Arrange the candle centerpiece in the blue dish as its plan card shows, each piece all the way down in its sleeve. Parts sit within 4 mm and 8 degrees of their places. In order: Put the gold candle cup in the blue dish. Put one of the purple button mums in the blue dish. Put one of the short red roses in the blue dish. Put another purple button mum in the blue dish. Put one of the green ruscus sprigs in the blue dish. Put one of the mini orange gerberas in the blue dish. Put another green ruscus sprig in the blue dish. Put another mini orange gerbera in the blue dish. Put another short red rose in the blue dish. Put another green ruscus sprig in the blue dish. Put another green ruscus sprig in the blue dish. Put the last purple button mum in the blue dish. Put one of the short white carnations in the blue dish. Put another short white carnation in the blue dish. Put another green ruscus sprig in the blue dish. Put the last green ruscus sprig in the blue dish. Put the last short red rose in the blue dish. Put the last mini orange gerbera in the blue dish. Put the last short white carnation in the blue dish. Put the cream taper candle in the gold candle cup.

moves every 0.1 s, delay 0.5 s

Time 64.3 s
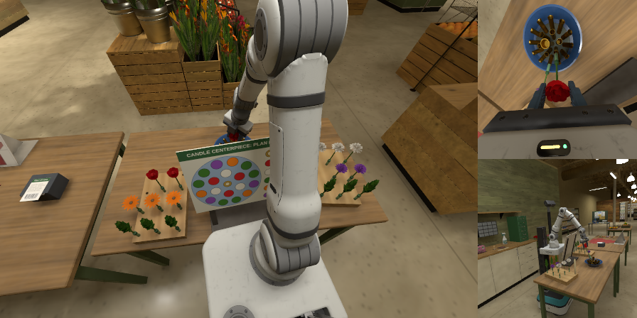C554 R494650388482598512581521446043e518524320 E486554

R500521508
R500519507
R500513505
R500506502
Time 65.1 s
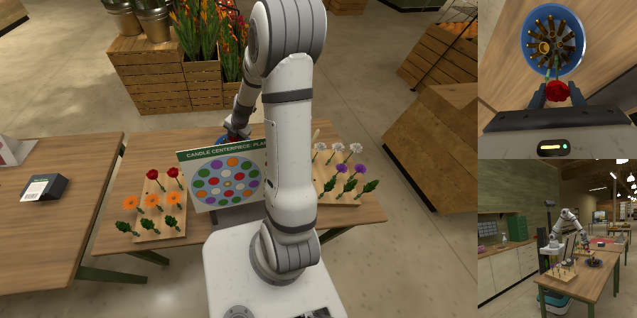C554 R494660391482598511581521446043e516529328 E486554

hold
hold
R500497499
R501490498
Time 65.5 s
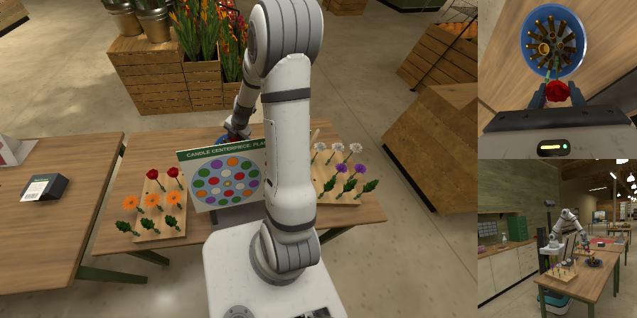C554 R494661392482598512581521446043e516530330 E486554

R503481498
R507467496
R511456495500501501506
R516449495500502502500
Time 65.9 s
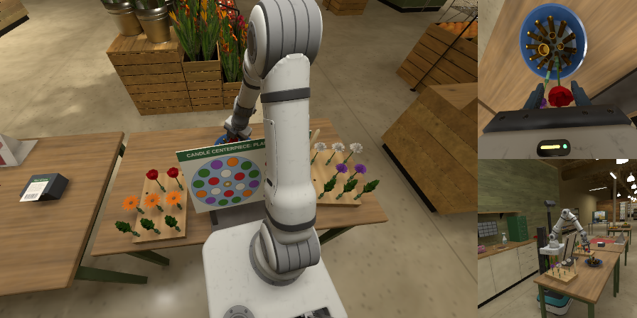C554 R494662392482598512581521446054e516530330 E486554

R522448497500504502500
R529451499499506504500
R535456501499508505500
R541462503499510507500
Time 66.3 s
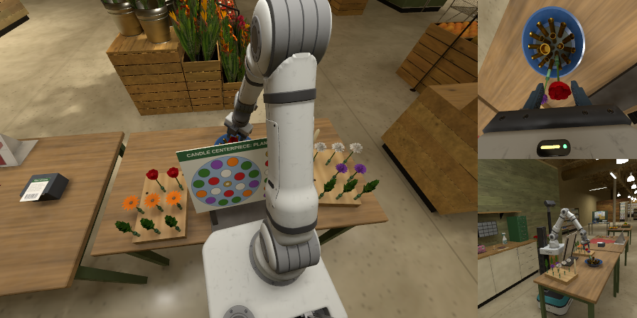C554 R495655391482598512581522446054e518527325 E486554

R546468504499511508500
R550475504498513509500
R552481505497514510500
R554487505497514510500
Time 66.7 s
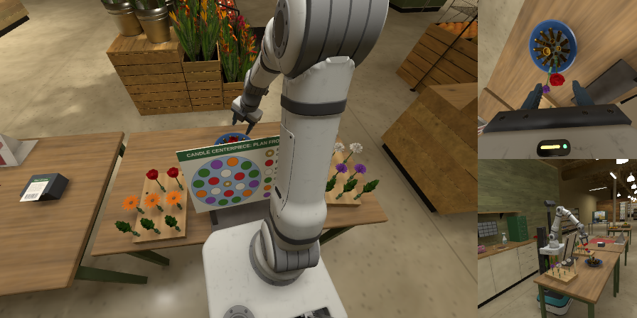C554 R503634390479597513578524442060e524519310 E486554

R555492504497513511500
R556496502497513511500
R556498501497514511500
R556502499496514510500
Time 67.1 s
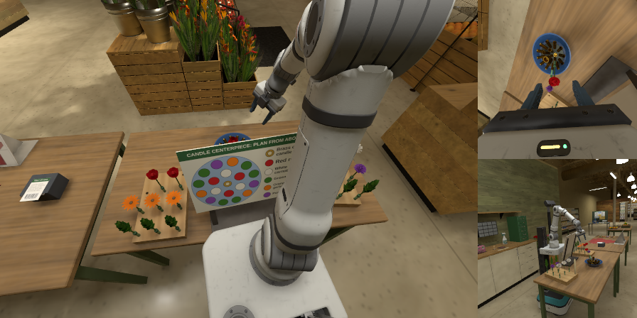C554 R519622391472595515567530432060e531517303 E486554

R556505497495513510500
R555509496495512511500
R555511494495512511500
R553513491494513511500
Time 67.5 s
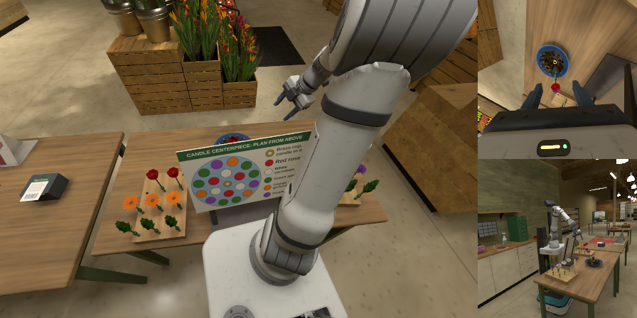C554 R543617393460590518545537419060e539518306 E486554

R553514488494513511500
R551516486494512512500
R551518484493511512500
R549520482493511512500
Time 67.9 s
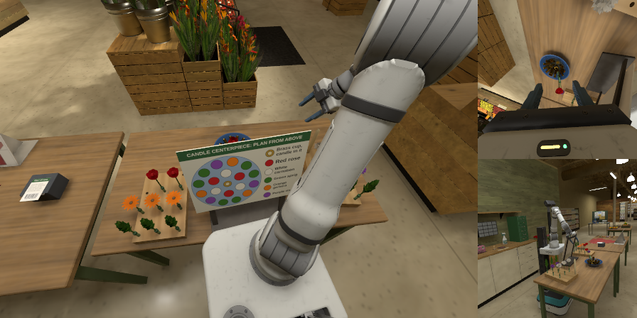C554 R566619392450584521523537410060e551523311 E486554

R548521481493511512500
R547522479492511512500
R546524478492510512500
R544525477492509511500
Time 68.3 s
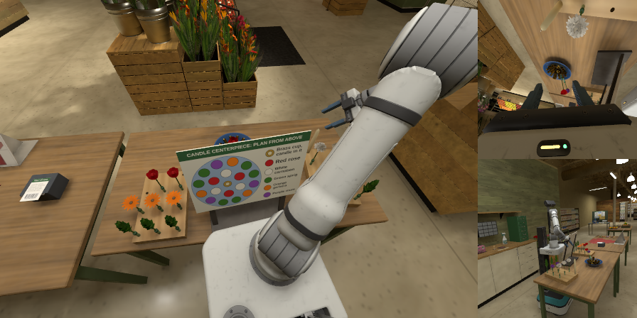C554 R587624387441577524502531405060e567530316 E486554

R543527476493508510500
R542528475494507509500
R541531475495506508500
R538533475496504505500
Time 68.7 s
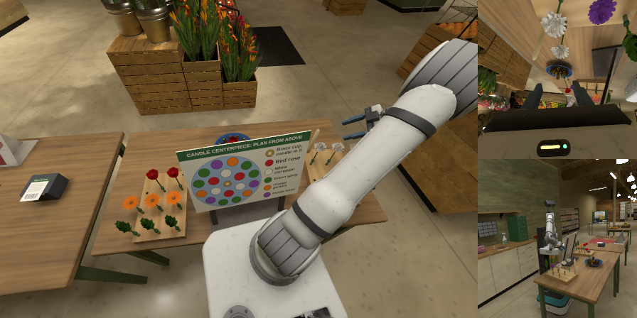C554 R606632380432568527482520404060e584541317 E486554

R535536476497503503500
R528538479498501502500
R521537484
R508529492
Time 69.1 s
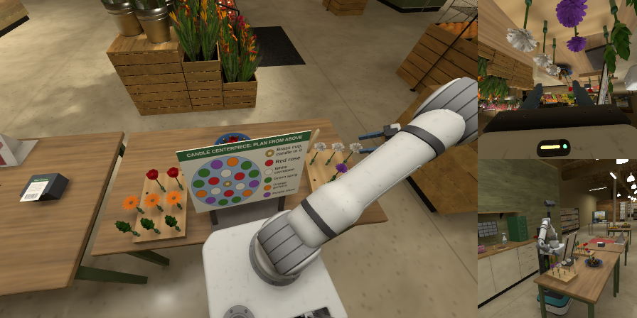C554 R624643370426561528469507405060e600556316 E486554

R498518499
R494508502
R496503502
R499501501
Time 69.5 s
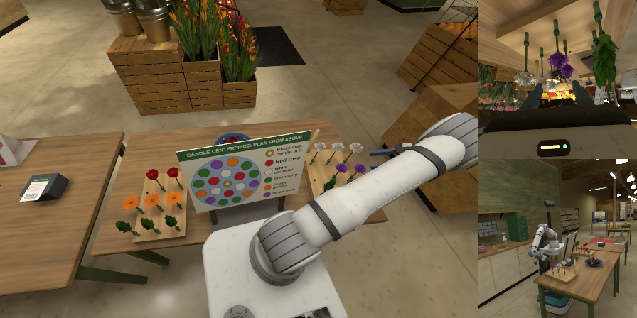C554 R638657361423557529465500406060e612572312 E486554

hold
R500500500
hold
hold
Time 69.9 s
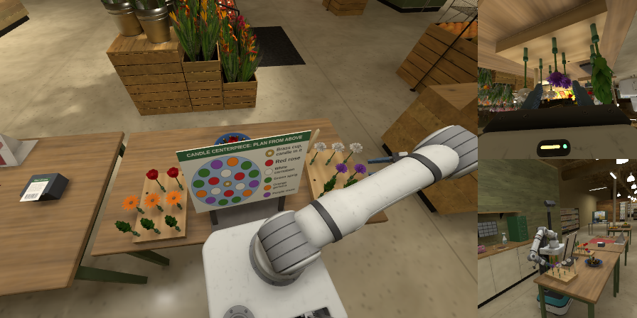C554 R639665359423557529465500406060e614578312 E486554

R495503502
R490507504500501500497
R485511506
R483512506500500500497
R485510505
R490507504500500500497
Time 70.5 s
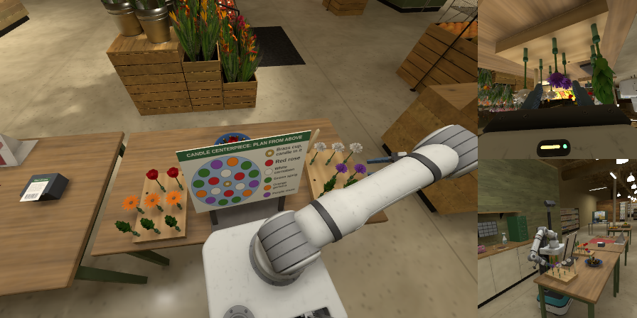C554 R639666359423557529465500406060e614578313 E486554

hold
R499501500500500500497
R500500500
R500500500500500500497
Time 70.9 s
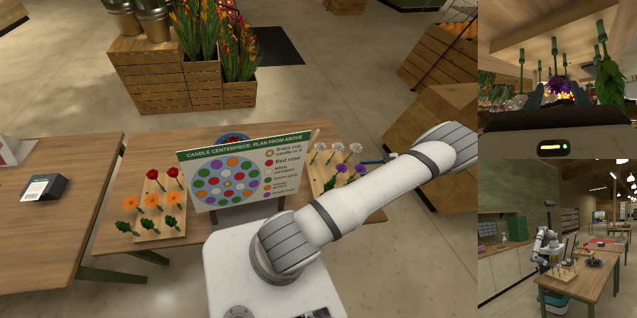C554 R633670361423557529465500406055e613577314 E486554

hold
R500495500500500500497
R500486500500500500497
R500471500500500500497
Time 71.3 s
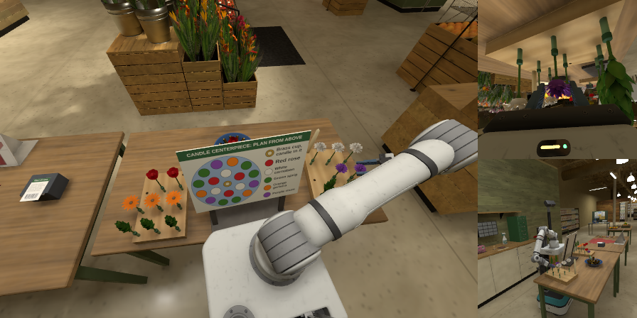C554 R631671362423557529465500406048e612577315 E486554

R499457501500500500497
R496448502499500499497
R491444505498501499497
R485445510498502499497
R477449515497503498497
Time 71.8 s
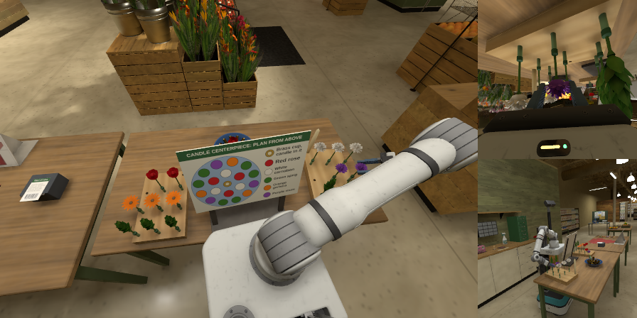C554 R631668362423557529465500406046e612576315 E486554

R470455520495503497497
R464461524494504496497
R460469527494506495500
R457475529493507495497
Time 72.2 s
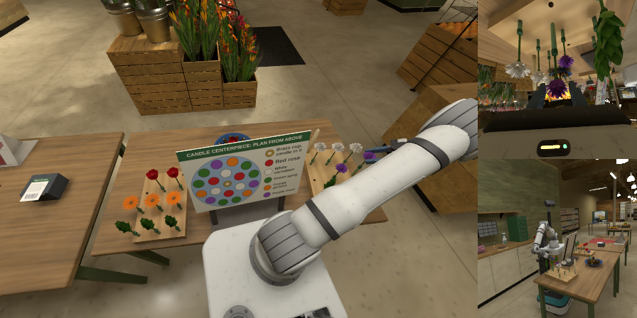C554 R629648363424559529464499407045e606562313 E486554

R454480529492508494500
R453485531492508494500
R453490531493509493500
R453494532493509494500
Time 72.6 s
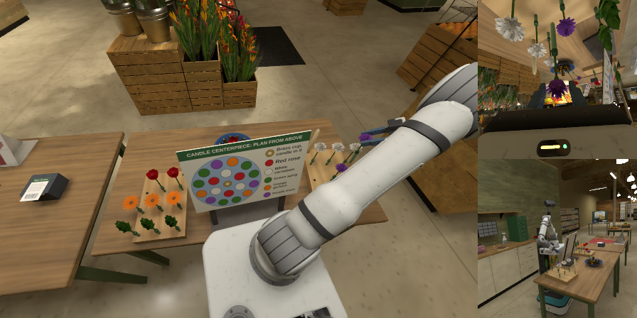C554 R617630372429564529459495409045e592547313 E486554

R452496532493509494500
R451498532493509494500
R451501531494510493500
R452503531494510493500
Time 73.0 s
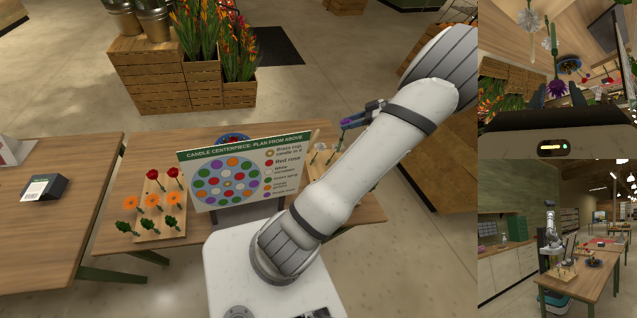C554 R598623384438573529448489415045e576534314 E486554

R453505531494510493500
R453506532494510493500
R452508532495510494500
R452509531496510494500
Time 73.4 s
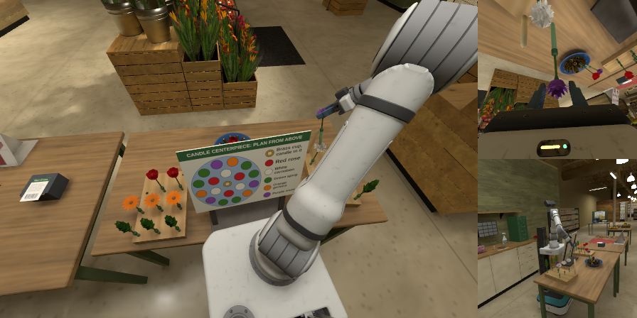C554 R579622397449581528437486424045e561528316 E486554

R453511531496511493500
R453512531496511493500
R453513531496511493500
R453515531497511494500
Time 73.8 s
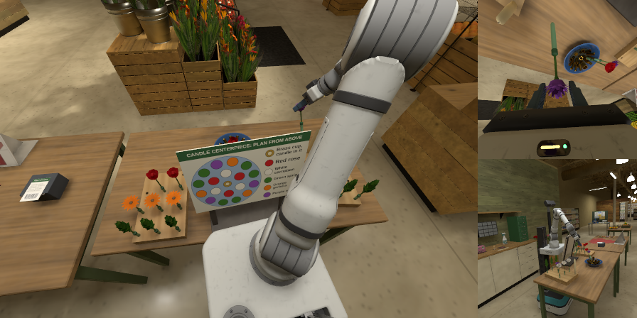C554 R560624409461588527425487435045e550526319 E486554

R454516531497511494500
R454517530498511493500
R455518530498511493500
R454519529498511493500
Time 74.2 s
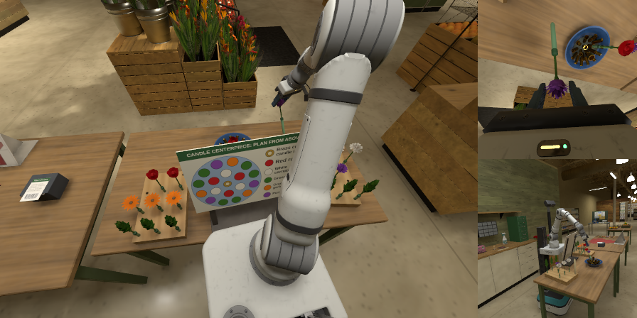C554 R541629422474593527416491447045e540528326 E486554

R455521529498511494500
R455522529499509495500
R455524529500508496500
R456525528500507496500
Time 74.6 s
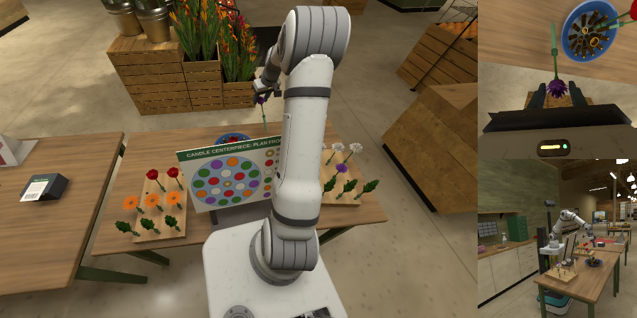C554 R522636434487596526408498460045e530534336 E486554

R456528528500505497500
R457530527500503498500
R462533524501502499500
R468534519
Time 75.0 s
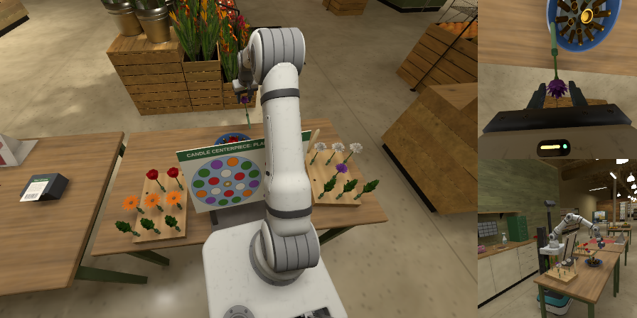C554 R504644446498597524404505473045e518545347 E486554

R479530510501500500497
R492522500
R500512495
R502505494
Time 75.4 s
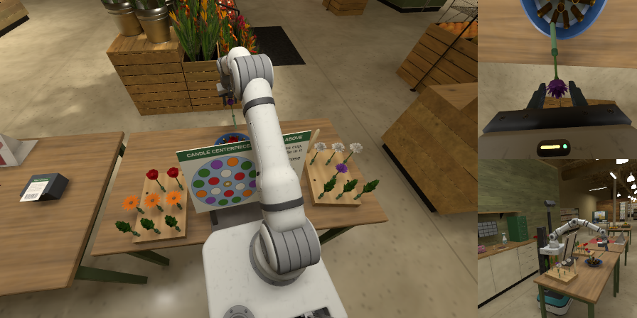C554 R487656457504597524402509480045e507562358 E486554

R501502497
hold
hold
hold
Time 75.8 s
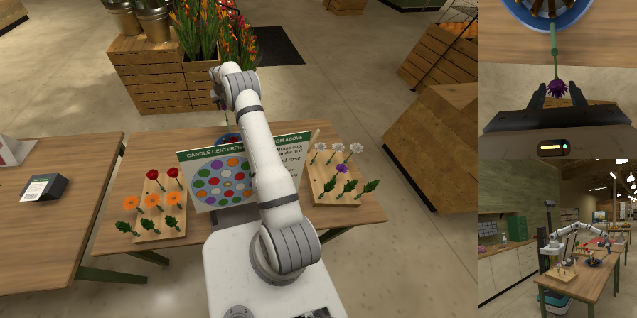C554 R480667460505597524402510480045e501575363 E486554

hold
R500501496
R501502493
R501505491
R502508490
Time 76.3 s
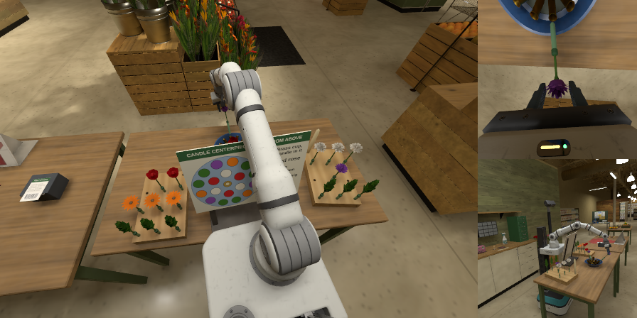C554 R480668459504597525402509480045e501574363 E486554

R504514487
R505516485
R505514487
R503510491
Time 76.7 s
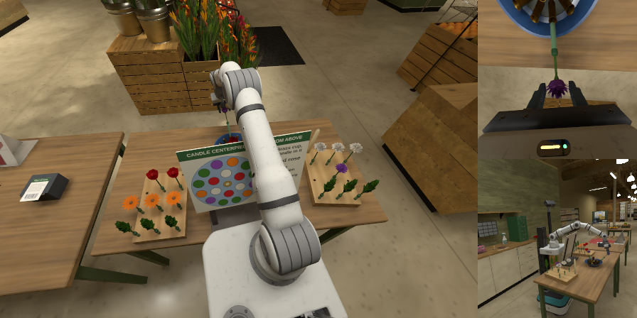C554 R480668458504597525402509480045e501573362 E486554

R502506495
hold
hold
R500501499499500500511
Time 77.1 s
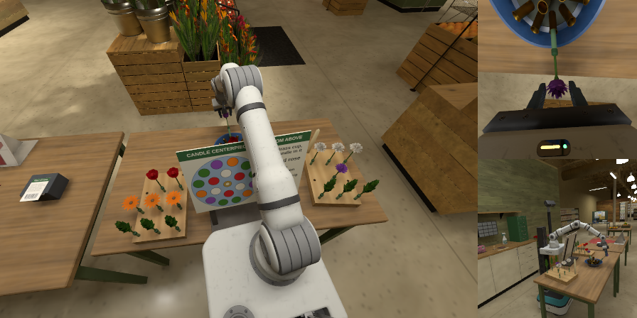C554 R481673453504597525402509480045e502570361 E486554

hold
hold
hold
R500498499
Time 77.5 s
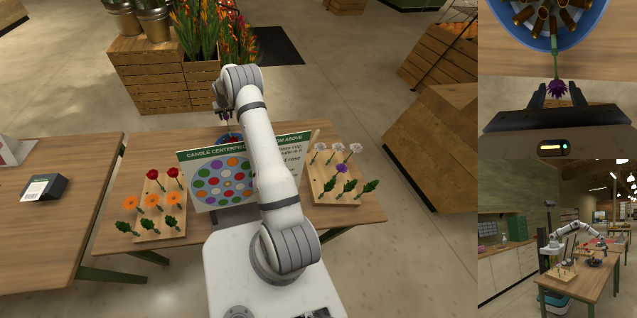C554 R482676451504597525402509480045e502569361 E486554

R500490497
R499480495
R498465491
R496454486500500500496
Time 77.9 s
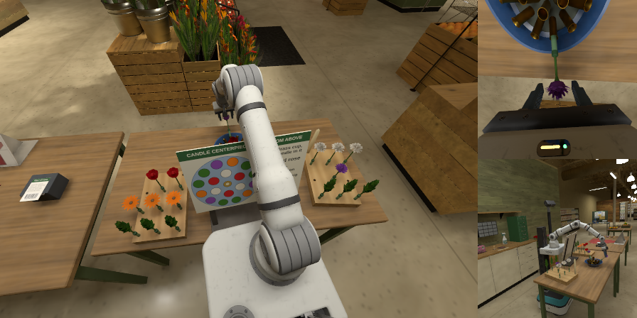C554 R482676451504597524402509480056e502569361 E486554

R490448480500501500500
R485449474
R480453469501501500500
R478456466501502500500
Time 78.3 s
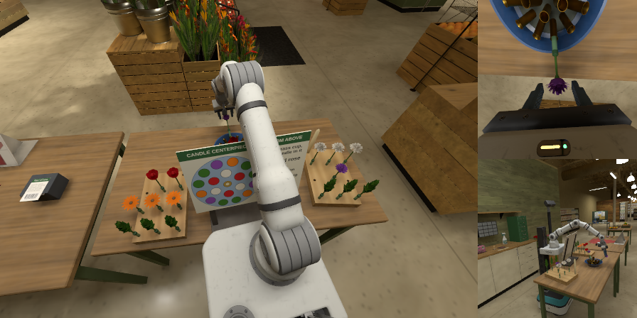C554 R482671450504597524402509480056e502567360 E486554

R475459463501502500500
R473462462501503501500
R473465460502503501500
R473467458502503501500
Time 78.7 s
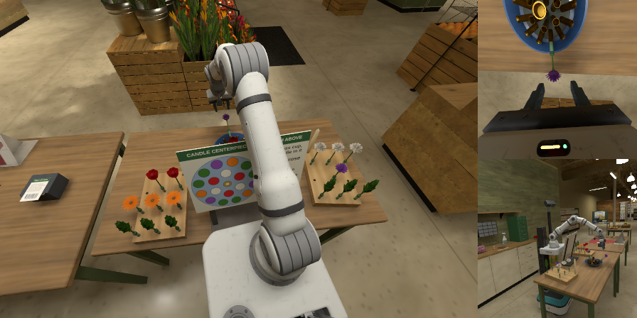C554 R478651441504597525402509481052e502553350 E486554

R472470456502503501500
R472473454501504501500
R473476453501504501500
R474477451502503501500
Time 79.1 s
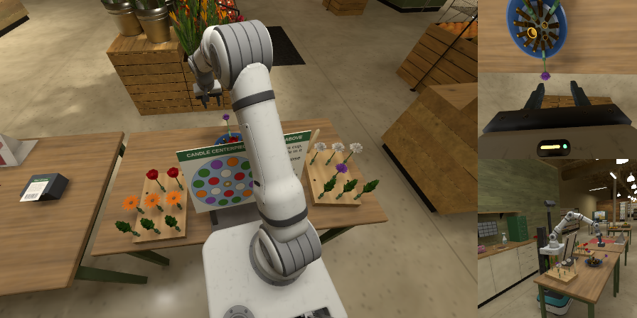C554 R467635427504596527402509485052e500539336 E486554

R475480449502503501500
R477483448502503501500
R478487447501503501500
R480489445501503501500
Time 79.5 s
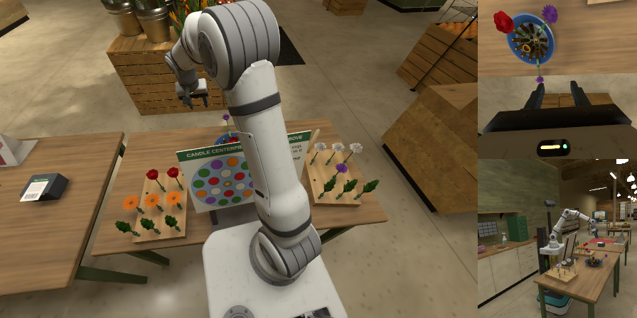C554 R456623409505595530401508490052e499529321 E486554

R482493443502503502500
R485496443502503502500
R488501442502503501500
R490504442501504501500
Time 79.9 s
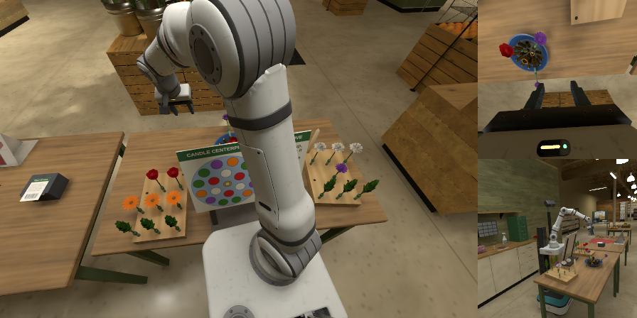C554 R446616389505594533400507494052e500523307 E486554

R492508442501504501500
R494510442501503502500
R496514442502503501500
R498517443502503501500
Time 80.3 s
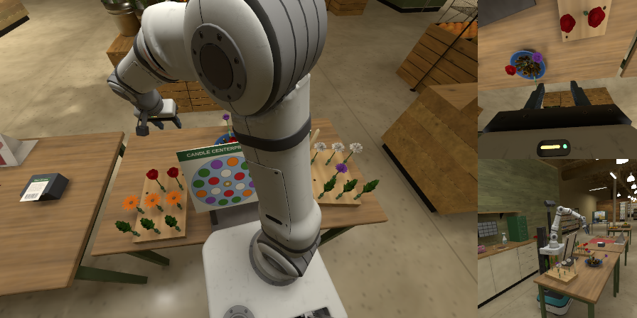C554 R439613366504593536400505498052e503518295 E486554

R499522444501503501500
R501525446501503502500
R502528448501503501500
R502532450501502501500
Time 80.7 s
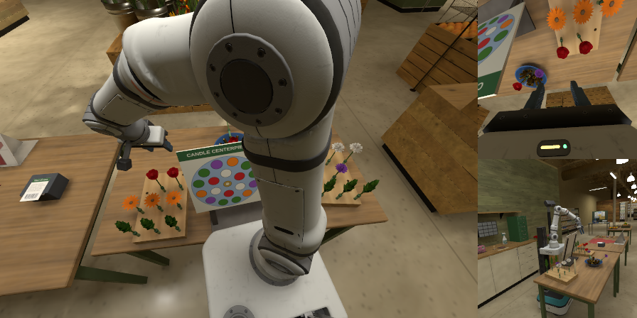C554 R436616343504592538400503503052e506516286 E486554

R502537453
R503542458500501501500
R502546466
R501547475
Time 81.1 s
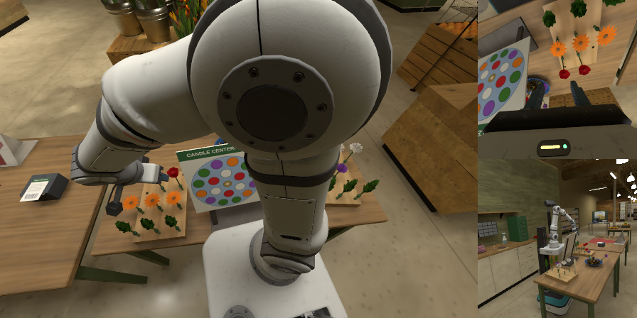C554 R436625320504591541400501508052e506515280 E486554

R500539487
R500527497
R500514501
R500507502
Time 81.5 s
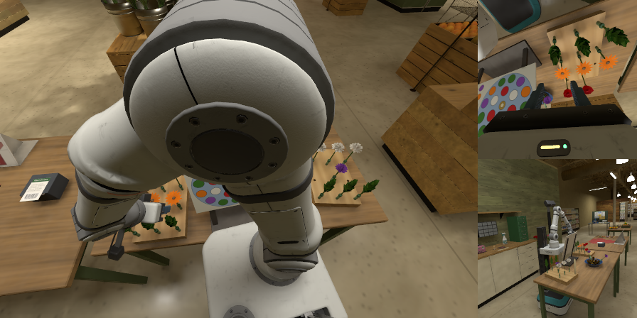C554 R437640302504590542400500510052e499517276 E486554

hold
hold
hold
R500503500
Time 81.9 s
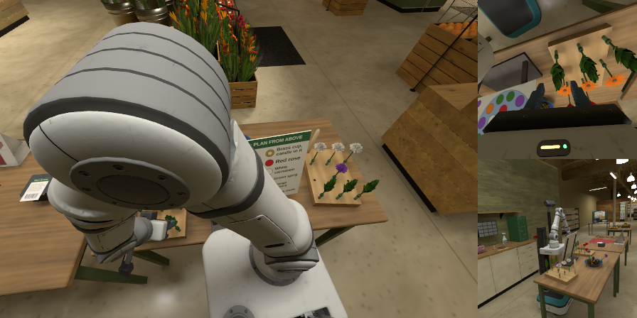C554 R438654298504591542400500510052e486522274 E486554

R500507501
R500516505
R500523510500500500497
R501529513
R501529514500500500497
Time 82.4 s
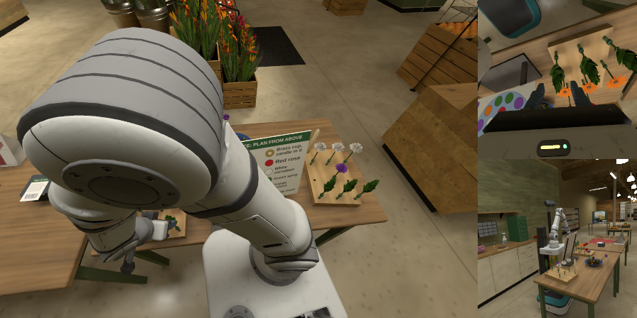C554 R437655298504591542400500510052e484523274 E486554

R502523510500500500497
R501515507500500500497
R500507503500500500497
R500503501500500500497
